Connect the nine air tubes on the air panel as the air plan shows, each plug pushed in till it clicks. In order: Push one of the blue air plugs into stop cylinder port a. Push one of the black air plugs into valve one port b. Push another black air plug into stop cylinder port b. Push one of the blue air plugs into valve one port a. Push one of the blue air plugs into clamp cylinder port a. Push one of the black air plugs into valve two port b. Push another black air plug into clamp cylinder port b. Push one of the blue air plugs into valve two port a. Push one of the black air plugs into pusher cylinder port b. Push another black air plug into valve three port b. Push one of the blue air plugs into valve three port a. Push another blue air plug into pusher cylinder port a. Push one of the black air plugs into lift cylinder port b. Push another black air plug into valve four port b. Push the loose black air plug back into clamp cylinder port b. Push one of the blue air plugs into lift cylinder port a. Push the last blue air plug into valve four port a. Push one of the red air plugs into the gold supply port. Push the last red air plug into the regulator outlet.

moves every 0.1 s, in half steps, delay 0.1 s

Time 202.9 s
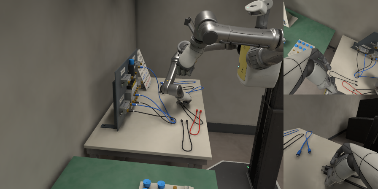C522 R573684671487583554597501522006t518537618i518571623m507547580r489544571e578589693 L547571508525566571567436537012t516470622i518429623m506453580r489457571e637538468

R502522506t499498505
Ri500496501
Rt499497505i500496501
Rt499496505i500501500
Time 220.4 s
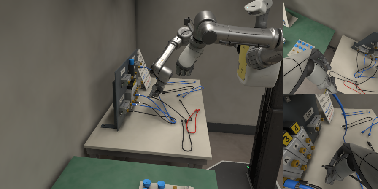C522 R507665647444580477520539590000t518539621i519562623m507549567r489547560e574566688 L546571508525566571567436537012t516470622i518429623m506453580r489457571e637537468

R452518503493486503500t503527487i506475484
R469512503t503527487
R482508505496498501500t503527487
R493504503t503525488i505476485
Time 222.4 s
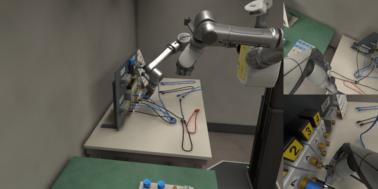C522 R496669648445579473516542589001t518539622i519562623m507549567r489547560e574575687 L547571508525566571567436537012t516470622i518429623m506453580r489457571e637537468

Rt502520491i504481489
Rt502522490i504479487
Rt502525489i505476486
Rt503527487i506474484
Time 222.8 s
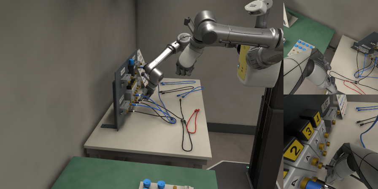C522 R496669648445579473516542589000t518539621i519562623m507549567r489547560e574575686 L547571508525566571567436537012t516470622i518429623m506453580r489457571e637538468

R499498503t502525488i505476485
R501498502t502523489i504478487
R504498500t502522490i504480488
R509496501t502520491i504481489
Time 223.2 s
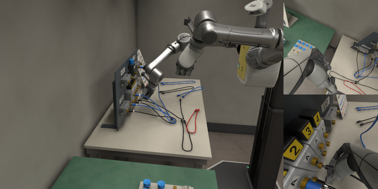C522 R497669648444578473515542589000t518539621i520562623m507549567r489547560e574574687 L546572508525566571567436537012t516470622i518429623m506453580r489457571e637537468

R511496500t502520492i503482490
Rt501514495i502487494
Rt500509497i501492497m500500499r500500499
Rt500508497
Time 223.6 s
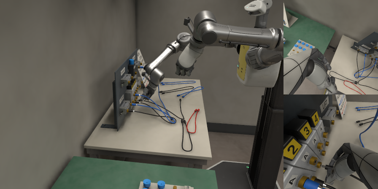C522 R498669648444578473515542589001t518539622i519562624m507549567r489547560e574574687 L547571508525566571567436537012t516470622i518429623m506453580r489457571e637537468

Rt500508497
Rt500508497m500500501r500500501
Rt501511496i502490495
R501496502t501513495i502488494
R499492503t501513495
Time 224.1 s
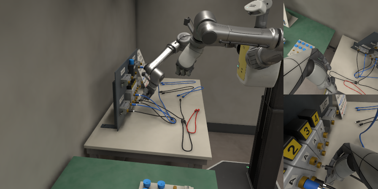C522 R497669648445579473515542589001t518538622i519562624m507549568r489547560e574574687 L546572508525566571567436537012t516470622i518429623m506453580r489457571e637537468

R497492503t501514495i503487494
R494496502t501514495
R494498502t501514495
R496498501t501513495i501487493
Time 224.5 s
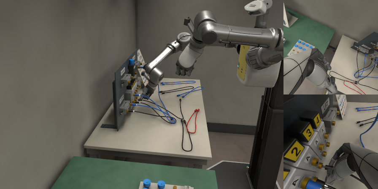C522 R496668648445579473516542589000t518539622i521562624m507549568r489547560e574574687 L547571508525566571567436537012t516470622i518429623m506453580r489457571e637537468

Rt501516493i501485491
Rt502519491i502482489
Rt502522490i504480488
Rt502519491i504483490
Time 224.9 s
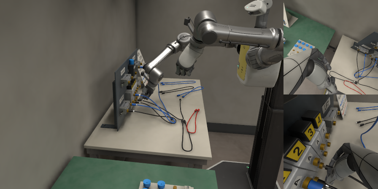C522 R496668648445579473515542589000t518539622i519561623m507549568r489547560e574574686 L547572508525566571567436537012t516470622i518429623m506453580r489457571e637537468

R501496502t502523489i504479487
R499496503t503526487i505477485
R497496503t503528485i506474483
R493494505t503528485
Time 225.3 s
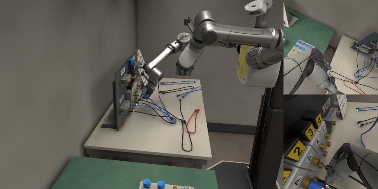C522 R496668648445579473515542589000t518539622i519561623m507549568r489547560e574574686 L547571508525566571567436537012t516470622i518429623m506453580r489457571e637537468

R490494506t503528485
R487494505t504529485
R485494506t504529485
R485496506t504529485
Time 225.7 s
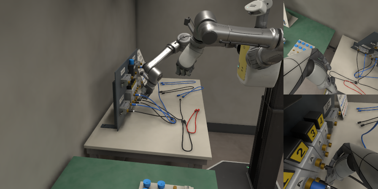C522 R494667648445579472516542589000t518539622i519561623m507549568r489547560e574575686 L547571508525566571567436537012t516470622i518429623m506453580r489457571e637537468

R483496506t503528485
Rt503528485
Rt503528485i506474482
Rt503528485
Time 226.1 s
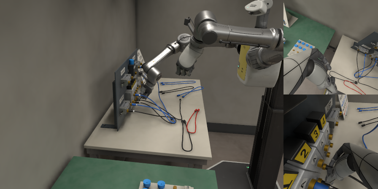C522 R493668648445579472516542589000t518539622i519561623m507549568r489547560e574576685 L547571508525566571567436537012t516470622i518429623m506453580r489457571e637538468

Rt503528485
R493494505t502520491i504481489
R499496503t500506498i501494497
R503498501t500499500i500501500
hold
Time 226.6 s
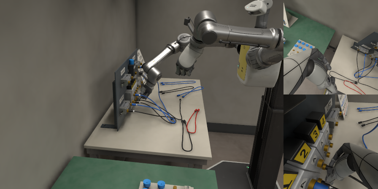C522 R493667648444579473516542589001t518538622i519562623m507549568r489547560e574575686 L546571508525566571567436537012t516470622i518429623m506453580r489457571e637537468

R503498501t500499500i500501500
R507494502t500499500i500501500
R514490503t500497500i500503500
R526482507500502500500t499493500i499508500m500499504r500498504
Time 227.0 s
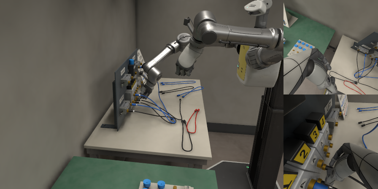C522 R495666649444578473516542589005t517536622i519564623m507549568r489547560e574574687 L546572508525566571567436537012t516470622i518429623m506453580r489457571e637537468

R539474513503508501500t499494500m500499506r500499505
R554466518504518500500i499505500m500500506r500499506
R568462521507528497500m500500507r500499506
R580462523511538496500m500500506
